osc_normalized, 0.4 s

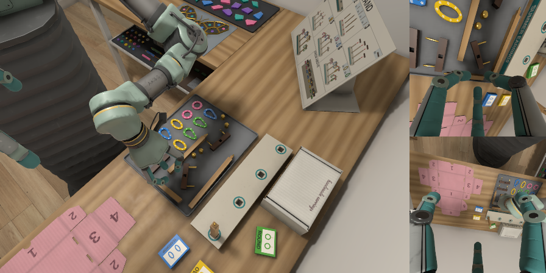R 452 22 436, 0 0 -100, 0 100 0, 142, tips 0 -82 147, 71 41 147, -71 41 147. L 462 217 91, 25 20 -95, 32 91 28, 29, tips 0 23 146, 20 -11 147, -19 -11 146. Base. Camera 742 191 690, -46 23 -86, 50 87 -3

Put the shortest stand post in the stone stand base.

[0.000, 0.000, 0.000, 0.000, 0.000, 0.000, -1.00, 0.000, 0.000, 0.000, 0.000, 0.000, 0.000, 0.000, 0.000, 0.000, -0.027, -0.120, -0.029, -0.202, 0.092, 0.400, 0.59, 0.000, 0.000, 0.000, 0.000, 0.000, 0.000, 0.000, 0.000, 0.000, 0.000, 0.000, 0.000]
